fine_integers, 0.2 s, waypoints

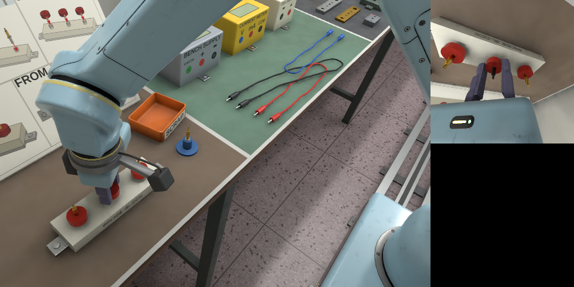R 509 256 50, 0 1 -100, -54 84 1, 27. Camera 232 410 490, 37 -58 -72, -78 -62 11
50874,25550,5021,-8845,30107,120,2670

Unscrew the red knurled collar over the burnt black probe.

50397,25033,5021,-16111,26951,131,829
